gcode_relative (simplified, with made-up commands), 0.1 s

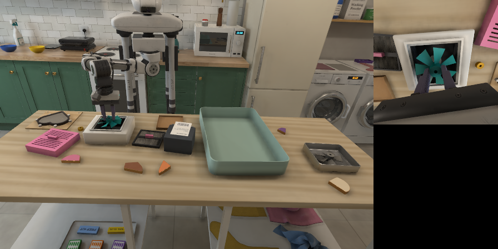R 746 -198 93, 0 -1 -100, 0 -100 1, 28. Base. Camera 1665 -6 567, -85 16 -50, 16 99 3

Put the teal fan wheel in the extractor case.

G91 G1 X0.0 Y0.0 Z-2.9 A0.0 B0.0 C0.0 S0.0
